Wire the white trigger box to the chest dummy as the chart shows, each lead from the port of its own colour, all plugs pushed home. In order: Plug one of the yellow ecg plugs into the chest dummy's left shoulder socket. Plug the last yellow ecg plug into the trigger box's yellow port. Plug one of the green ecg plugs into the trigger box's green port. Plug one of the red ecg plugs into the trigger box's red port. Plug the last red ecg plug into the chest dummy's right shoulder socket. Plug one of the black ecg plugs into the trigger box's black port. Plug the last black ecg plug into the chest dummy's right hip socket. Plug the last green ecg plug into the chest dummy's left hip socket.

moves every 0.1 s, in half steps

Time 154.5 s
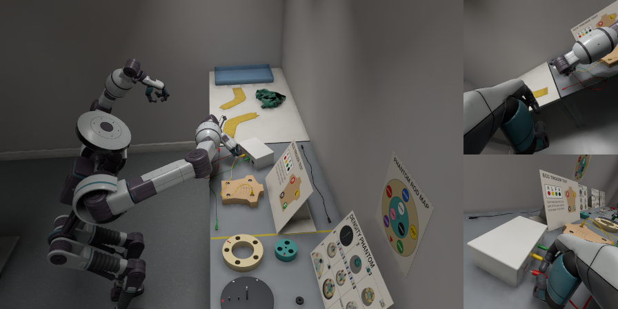C536 R490832701526594520558501419000t526543634i527568636m509556578e446770601 L377757739501600500403501476009t524463633i526421635m508446593e276782765

R501502503504512493500e497520510
R501504503504512493500
R501504503503510495500t501509496i502492496m500500501e498526508
Rt501508496i502493496
Rt501509496
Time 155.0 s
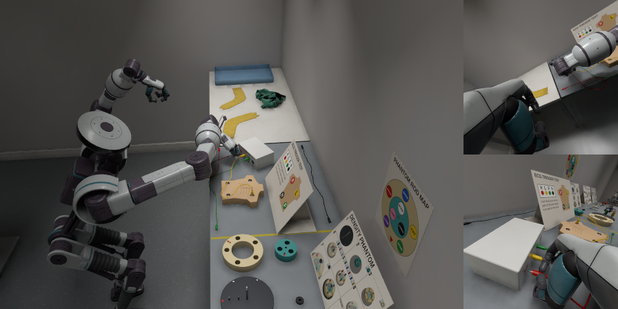C536 R490833702532593520551501414000t526543634i528568636m509556578e446775603 L377757739501600500403501476009t524463633i526421635m508446593e276782765

Rt501508496i501493496
hold
hold
Rt500508496
R500500500500504500500
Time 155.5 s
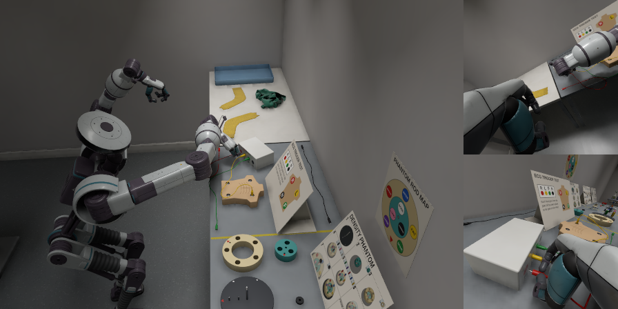C536 R491833702532593520551501414000t526543634i528569636m509556579e446775603 L377757739501600500403501476009t524463633i526421635m508446593e276782765

R501500503498508504500
R502502505498508504500
R506502505499506502500
R507500504
R507500504
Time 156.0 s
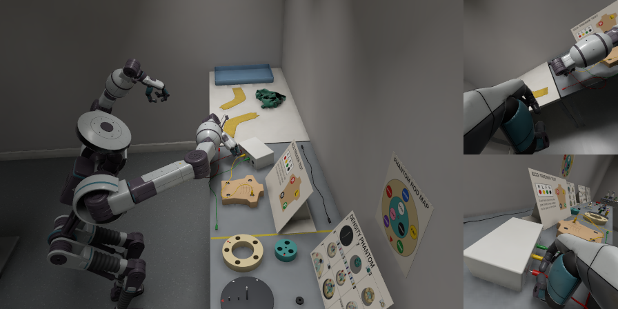C536 R491833703531593518547501412000t526543634i528569636m509556579e444776607 L377757739501600500403501476009t524463633i526421635m508446593e276782765

R505500503
hold
Rt501509495i501491495
Rt501511494i501490494
Rt502512493i502488493
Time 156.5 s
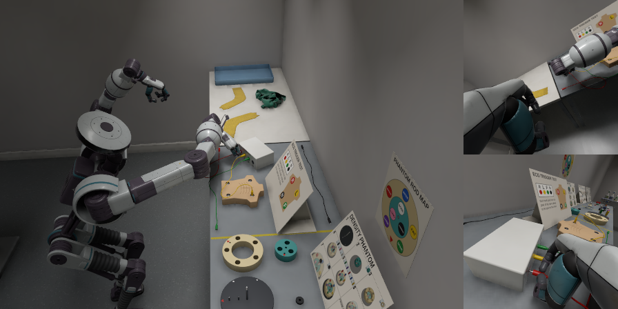C536 R492833703531593518547501412000t525543634i527569636m509556579e443776607 L377757739501600500403501476009t524463633i526421635m508446593e276782765

Rt501511494i502490494
Rt501508496i501493496
hold
hold
R504500500500502500500
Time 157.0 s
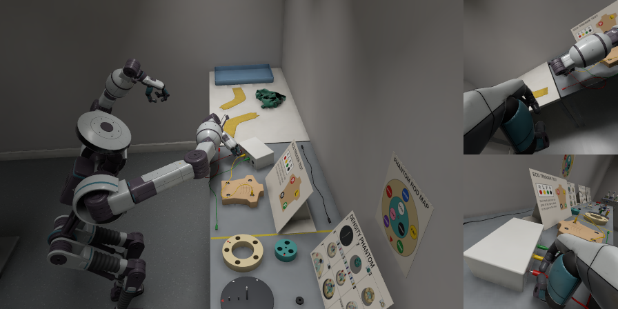C536 R492833703532593518547501412000t525543634i527569636m509556579e444776607 L377757739501600500403501476009t524463633i526421635m508446593e276782765

R506500501500504500500
R509500504i502492496
R510500507t502510495i502490494
R510500507t502512494i502489493
R510500507t503513494i503487493
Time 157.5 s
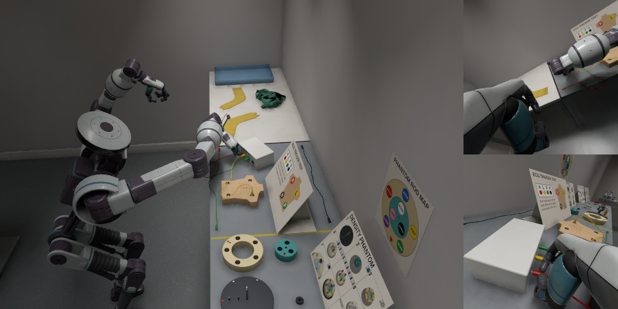C536 R493833704532593517545501411000t524544633i527569636m509556579e442776609 L377757739501600500403501476009t524463633i526421635m508446593e276782765

R512502508t503514493i503486492
R512502508t503515492i502484490
Rt504515492
hold
Rt505515493
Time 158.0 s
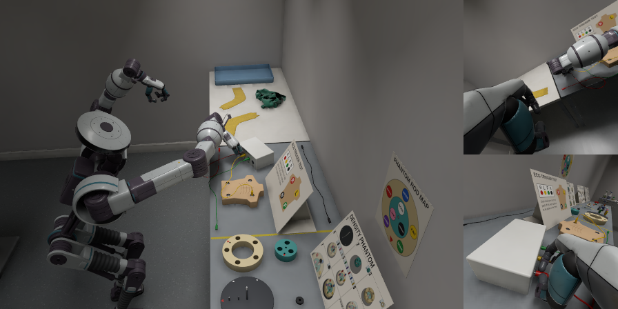C536 R495833704532593517545501411000t522545633i530569637m509556579e442776610 L377757739501600500403501476009t524463633i526421635m508446593e276782765

hold
hold
R504502502t503508497i500491495
R503500499t500500499i500499500
Rt500499500i500501500
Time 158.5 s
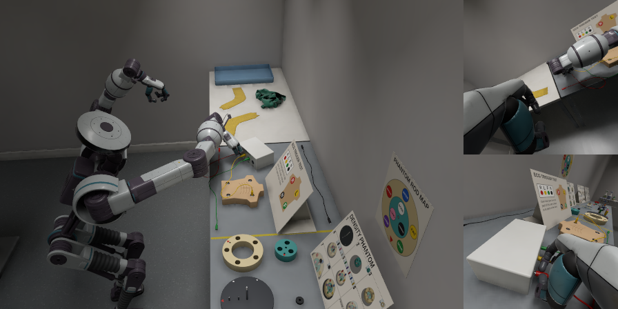C536 R495833704532593517545501411000t523544633i529569637m509556579e442776610 L377757739501600500403501476009t524463633i526421635m508446593e276782765

R500500500
Rt500499500i500502500
Rt500498500i500502500
R498504499495500496500t500495500i500505500m500500501
R496506498490500488500t501492500i499509499m500499506
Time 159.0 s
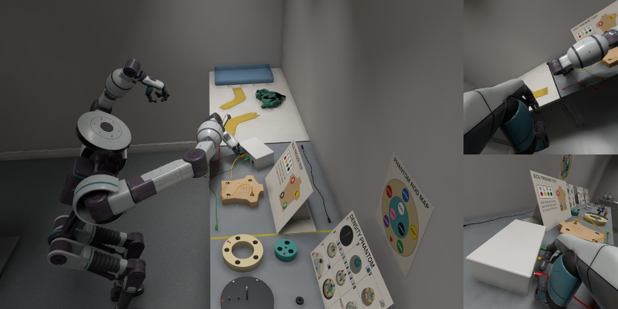C536 R495833704534593515545498411004t522540633i529572636m509556579e442776610 L377757739501600500403501476009t524463633i526421635m508446593e276782765

R492508498486500484500t501494500i498510499m500498509
R493510496486500484500t501498500i497509499m500498509
R495510497487498485500t501501500m499500507e493514514
R497508496490500488500i498503500m499501505e495522511
Ri498500500
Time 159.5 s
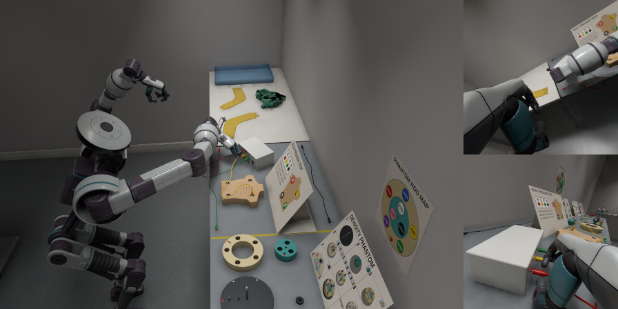C536 R494835703546589505544482412011t524537633i526582635m508554592e439778614 L377757739501600500403501476009t524463633i526421635m508446593e276782765

R501504498499500497500i498499500
hold
Ri498498500
Ri499498500
R502500501i499498500
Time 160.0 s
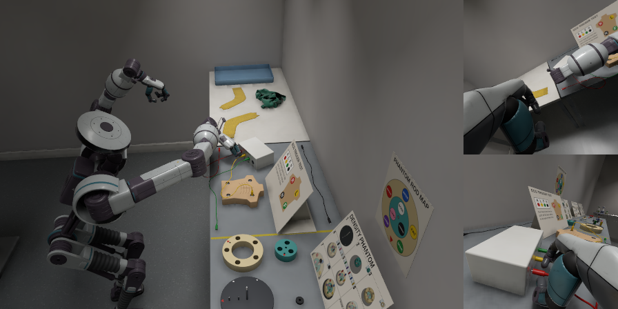C536 R494835703546588505544482412010t524537633i526581635m508555592e439779614 L377757739501600500403501476009t524463633i526421635m508446593e276782765

Ri499498500
R502502501i499498500
hold
Rt500503500i500495500
Ri501495500
Rt500503500i501495500
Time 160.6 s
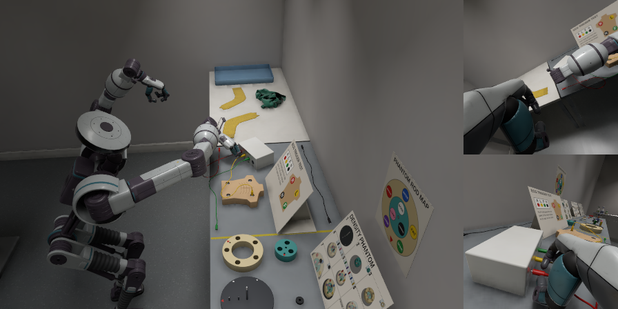C536 R494834703547588505544482412006t524539633i526577636m508555592e439779614 L377757739501600500403501476009t524463633i526421635m508446593e276782765

Rt500503500i501495500
Ri500495500
Rt500499500i500495500
Rt500497500i500495500
Rt500502499i500498499
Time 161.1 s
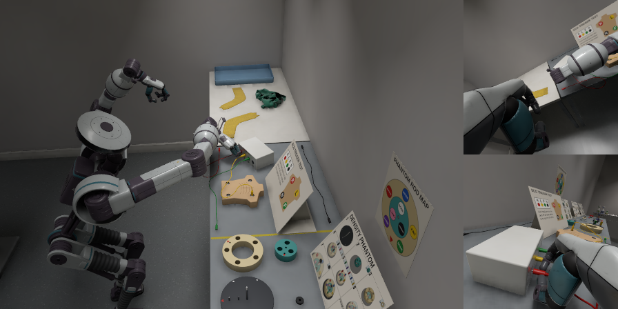C536 R494835703546588505544482412002t524540633i527570636m508555592e439779614 L377757739501600500403501476009t524463633i526421635m508446593e276782765

Rt501509496i501494496m500500497
Rt502515493i502490493m501500496
Rt502515494i502488493
Rt502514494i503487493m500500496
Rm500500496
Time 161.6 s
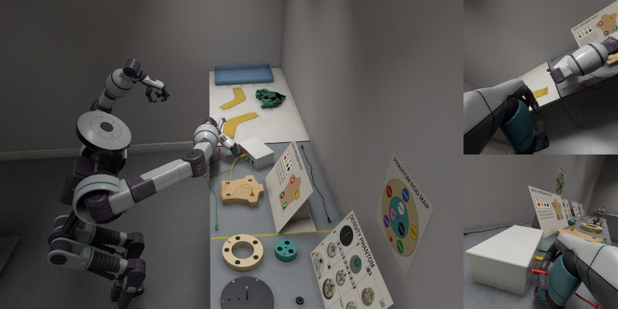C536 R494835703546588505544482412000t524544632i528569634m509555588e439779614 L377757739501600500403501476009t524463633i526421635m508446593e276782765

Rm500500496
Ri499487493m500500496
hold
Rm500500496
hold
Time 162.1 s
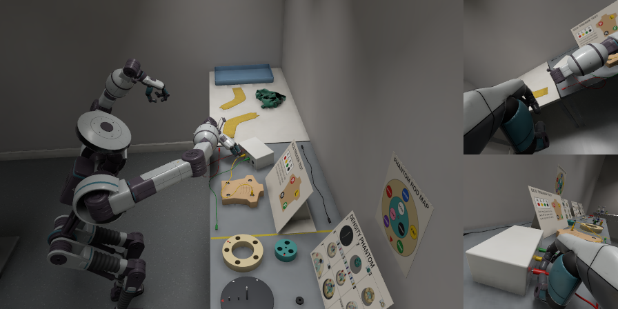C536 R494835703546588505544482412000t524544632i528569635m509555582e439779614 L377757739501600500403501476009t524463633i526421635m508446593e276782765

hold
Rm500501498
R502502501
R503502504
R505502504
R506502505
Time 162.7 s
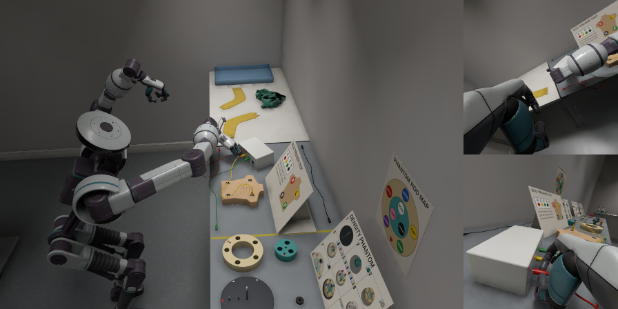C536 R494835703546588505544482412000t523544632i528569635m509556578e439779615 L377757739501600500403501476009t524463633i526421635m508446593e276782765

R508502506
R509502509e496512509
R509502509e496520507
R508504506e497518505
R506502505e497510505
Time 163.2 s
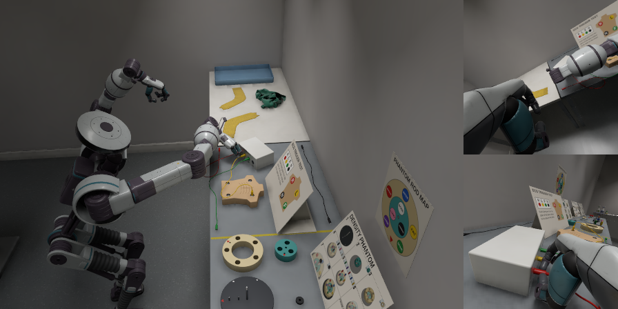C536 R495835704546588505544482412000t523544632i528569635m509556578e439782615 L377757739501600500403501476009t524463633i526421635m508446593e276782765

hold
Rt505513494
hold
hold
R504502502t502507498i501493497
